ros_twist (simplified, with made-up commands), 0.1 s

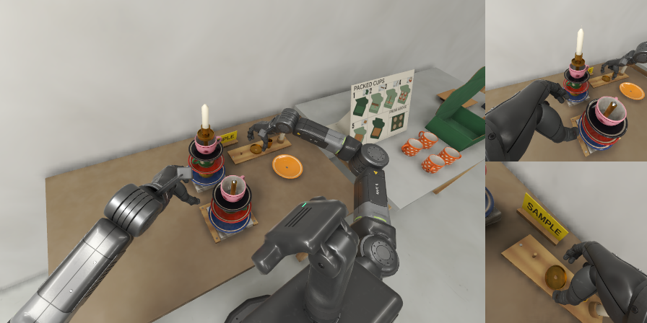R 678 -324 53, 0 1 -100, 100 6 0, 67, tips 14 6 124, 23 88 125, 7 87 125, -10 40 66, -21 39 60. L 489 77 252, -10 -56 -82, -99 17 0, 60, tips 15 -9 124, 24 -84 126, 7 -84 125, -10 -41 66, -21 -39 59. Base. Camera 158 210 786, 48 -43 -76, -57 -81 10

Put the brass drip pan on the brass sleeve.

right_twist: {linear: {x: -0.002, y: -0.011, z: -0.074}, angular: {x: 0.00, y: 0.00, z: 0.00}}
right_gripper: {position: 0.067}
right_thumb: {thumb_x: 0.000, thumb_y: 0.000, thumb_z: 0.000}
right_index: {index_x: 0.000, index_y: 0.000, index_z: 0.000}
right_middle: {middle_x: 0.000, middle_y: 0.000, middle_z: 0.000}
right_ring: {ring_x: 0.000, ring_y: 0.000, ring_z: 0.000}
right_little: {little_x: 0.000, little_y: 0.000, little_z: 0.000}
left_twist: {linear: {x: 0.000, y: 0.000, z: 0.000}, angular: {x: 0.00, y: 0.00, z: 0.00}}
left_gripper: {position: 0.060}
left_thumb: {thumb_x: 0.000, thumb_y: 0.000, thumb_z: 0.000}
left_index: {index_x: 0.000, index_y: 0.000, index_z: 0.000}
left_middle: {middle_x: 0.000, middle_y: 0.000, middle_z: 0.000}
left_ring: {ring_x: 0.000, ring_y: 0.000, ring_z: 0.000}
left_little: {little_x: 0.000, little_y: 0.000, little_z: 0.000}
cmd_vel: {linear: {x: 0.000, y: 0.000}, angular: {z: 0.00}}
